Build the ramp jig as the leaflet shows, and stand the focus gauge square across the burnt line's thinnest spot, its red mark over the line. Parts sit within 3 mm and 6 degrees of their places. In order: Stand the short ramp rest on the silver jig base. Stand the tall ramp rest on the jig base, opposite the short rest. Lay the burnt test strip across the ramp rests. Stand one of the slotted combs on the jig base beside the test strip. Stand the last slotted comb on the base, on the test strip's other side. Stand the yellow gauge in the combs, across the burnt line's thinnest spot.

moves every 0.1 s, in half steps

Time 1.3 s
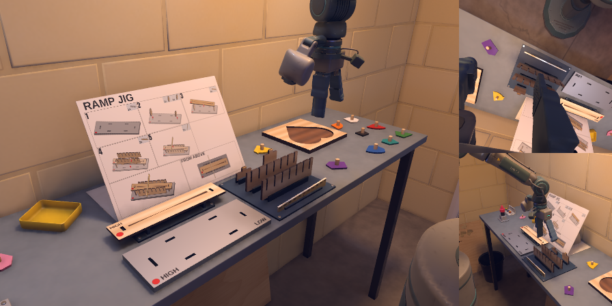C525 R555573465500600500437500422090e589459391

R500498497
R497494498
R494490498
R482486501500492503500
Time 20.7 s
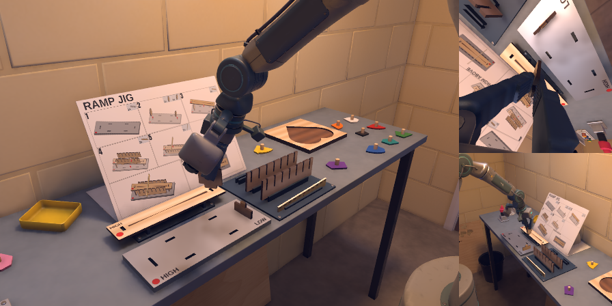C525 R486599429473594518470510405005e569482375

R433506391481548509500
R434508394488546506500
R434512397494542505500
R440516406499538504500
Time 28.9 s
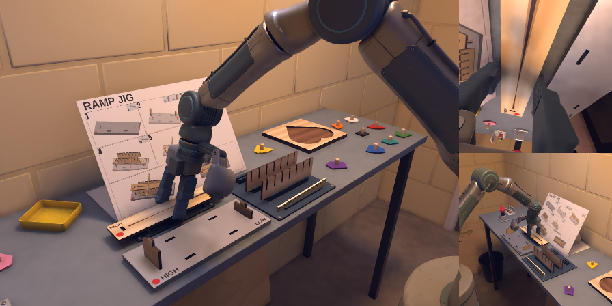C525 R469623426478595480568500427059e546505395

R503498500500500500490
R503498500500500500490
R501498498502500501490
hold
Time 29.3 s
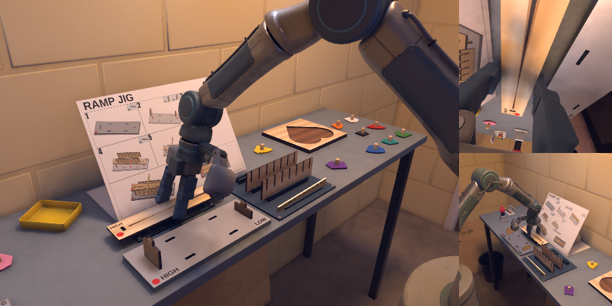C525 R469623426478595480568500427059e546505395

hold
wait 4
R503492500
R503484500
R504468498499500502500
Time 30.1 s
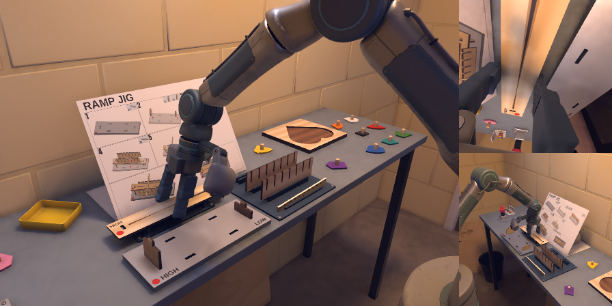C525 R470621426478595480568500427059e546505394

R506456492
R516446482498500503500
R528442469496500505500
R541446458494500505500
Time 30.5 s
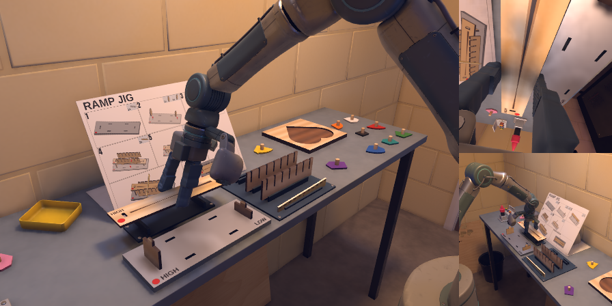C525 R473611422475594478568501427059e552498390

R549456449494500505500
R547470450494500505500
R542482454
R530500470496500502500
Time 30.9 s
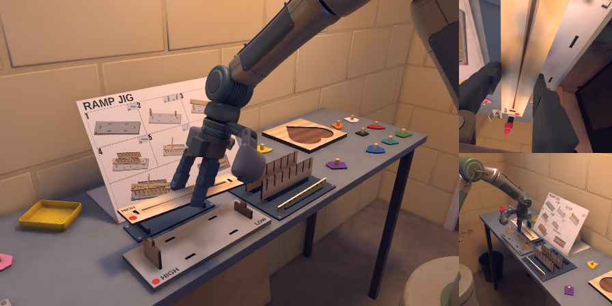C525 R481606413472593475568501426059e561489384

R519516481
R509518492
R505512496
R504504498
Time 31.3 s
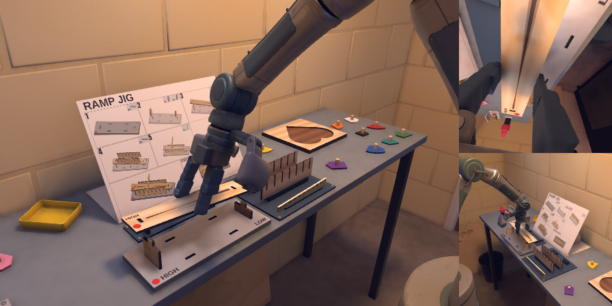C525 R484610411472593474568500426059e561489384

hold
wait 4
R500498497
hold
hold
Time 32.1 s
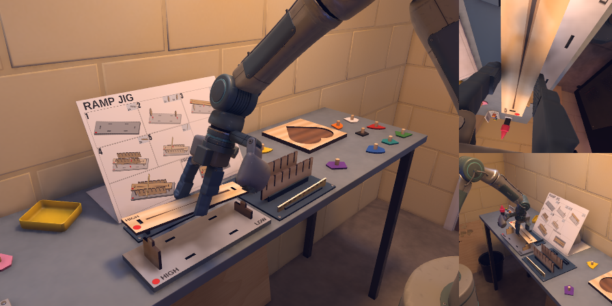C525 R483610411472593474568500426059e560489384

hold
R509498492
R517502483500498500500
R523504475
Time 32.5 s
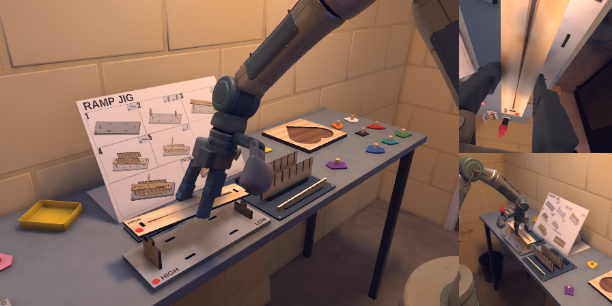C525 R485611408472593474568500427059e561489384

R525504473
R522506477
R519506481
R511506488498500499500
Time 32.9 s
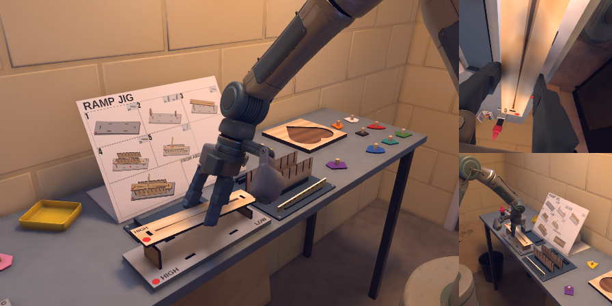C525 R489612405472593474568500427059e563487382

R505506494
R502510497
R501510498
R503512500
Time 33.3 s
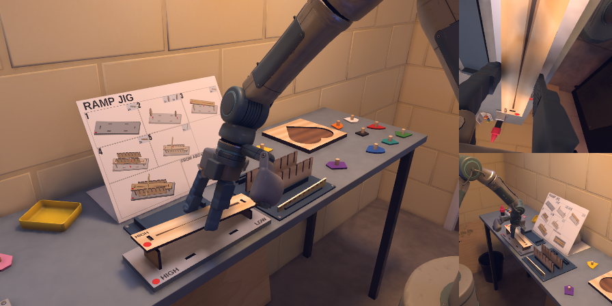C525 R489615404473592473568499427059e562488382

R503510500
R503510500
R501506498
hold
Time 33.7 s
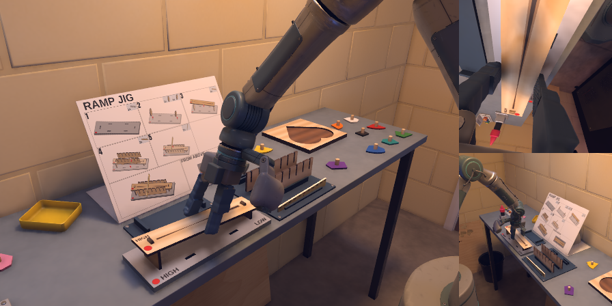C525 R489617404473592474568499427059e561489383

hold
R501500498500500500513
hold
hold
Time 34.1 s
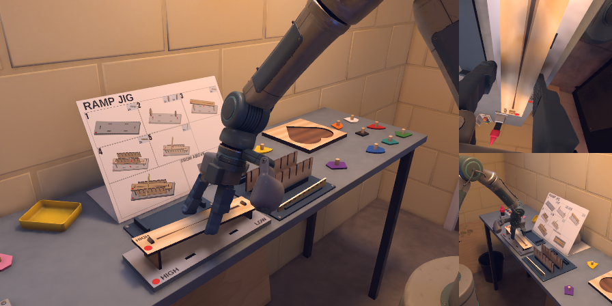C525 R489617404473592474568499427072e561489383

hold
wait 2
R504490498
R505480496
R506464495
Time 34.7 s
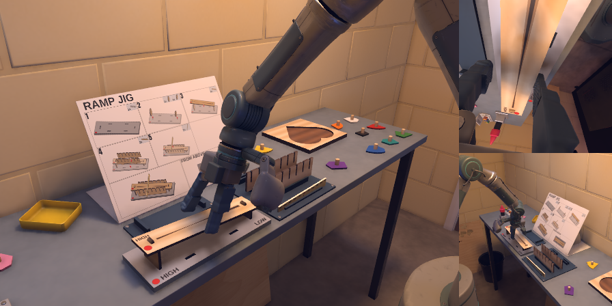C525 R490615404473592474568499427072e562488382

R508450499
R520440517504500501500
R538442540510502500494
R559454568521504498500
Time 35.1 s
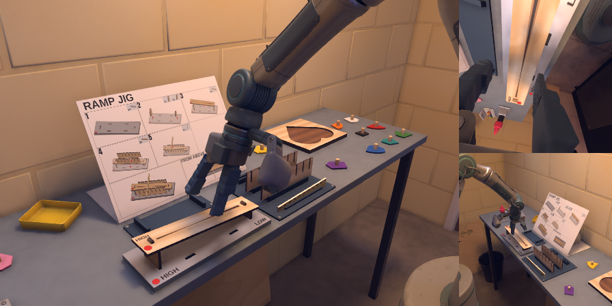C525 R493605407472593477568502427072e569483379

R574468589532504496475
R581480602541504495500
R586488606541506495483
R587494604529504494500
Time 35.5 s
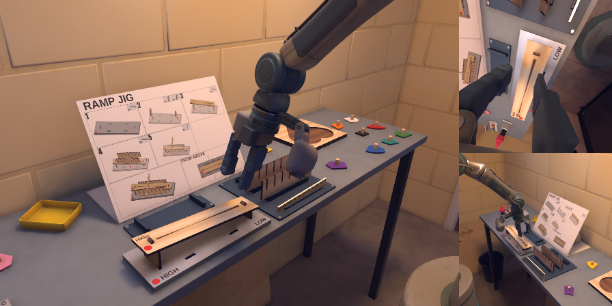C525 R507601424473596497566516427042e580478376

R589496602515502493488
R588500600495500494500
R587502594479498495500
R582502585471498496500
